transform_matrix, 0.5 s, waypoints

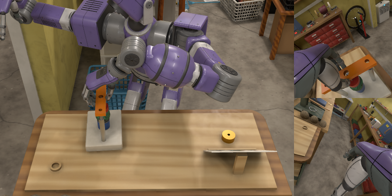R 318 -401 1153, 0 0 -100, 100 0 0, 96, tips 15 -12 123, 21 106 124, 4 106 125, -13 107 122. L 456 3 1061, -11 -5 -99, -38 93 0, 26, tips 15 -27 124, 21 -69 125, 4 -69 125, -12 -68 122. Base. Camera 1241 433 1827, -71 -25 -66, -33 94 0
right matrix: -0.001 1.000 0.000 0.318 1.000 0.001 0.000 -0.401 0.000 0.000 -1.000 1.153; gripper: 0.096; thumb: 0.015 -0.012 0.123; index: 0.021 0.106 0.124; middle: 0.004 0.106 0.125; ring: -0.013 0.107 0.122
left matrix: -0.919 -0.379 -0.106 0.456 -0.376 0.926 -0.047 0.003 0.116 -0.003 -0.993 1.061; gripper: 0.026; thumb: 0.015 -0.027 0.124; index: 0.021 -0.069 0.125; middle: 0.004 -0.069 0.125; ring: -0.012 -0.068 0.122
base: 0.000 0.000 0.000

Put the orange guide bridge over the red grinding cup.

right matrix: -0.001 1.000 0.000 0.317 1.000 0.001 0.000 -0.401 0.000 0.000 -1.000 1.153
left matrix: -0.921 -0.374 -0.109 0.455 -0.370 0.928 -0.049 0.004 0.120 -0.005 -0.993 1.041; gripper: 0.012; thumb: 0.015 -0.052 0.115; index: 0.020 -0.053 0.120; middle: 0.004 -0.063 0.123; ring: -0.012 -0.064 0.120
